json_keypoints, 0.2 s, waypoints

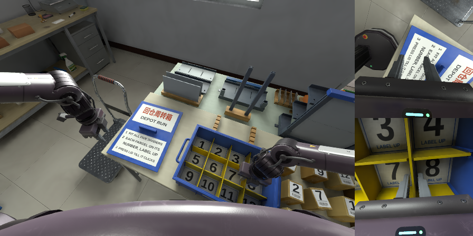R 278 -308 827, 0 0 -100, -43 -90 0, 16. L 433 323 963, 0 0 -100, 100 0 0, 40. Base. Head 0 54. Camera 128 0 1513, 58 0 -81, 0 -100 0
{"right": {"points": [277.5, -308.0, 946.6, 285.3, -291.9, 826.6, 269.8, -324.6, 826.7]}, "left": {"points": [433.2, 323.6, 1082.8, 462.8, 323.4, 962.7, 403.1, 323.6, 962.9]}, "base": [0.0, 0.0, 0.000], "head": [-0.001, 0.943]}

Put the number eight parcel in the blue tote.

{"right": {"points": [278.6, -307.5, 971.5, 295.1, -273.2, 851.5, 262.6, -342.2, 851.5]}, "left": {"points": [433.1, 323.8, 1082.7, 462.8, 323.6, 962.7, 403.1, 323.8, 962.7]}, "base": [0.0, -0.1, 0.000]}
